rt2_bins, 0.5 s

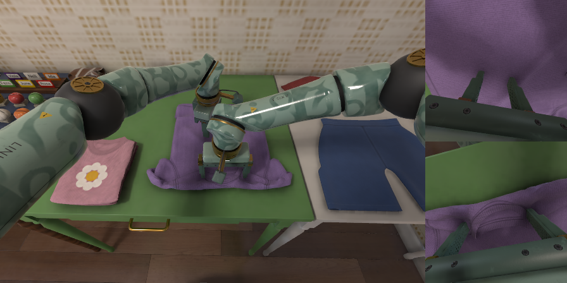R 436 -33 817, 0 0 -100, 0 100 0, 110. L 601 12 829, 0 -1 -100, -94 33 0, 45. Base. Head 0 52. Camera 159 0 1323, 61 0 -79, 0 -100 0

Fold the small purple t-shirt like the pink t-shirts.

0 128 128 127 128 128 128 1 124 128 117 129 128 141 150 128 128 128 128 128
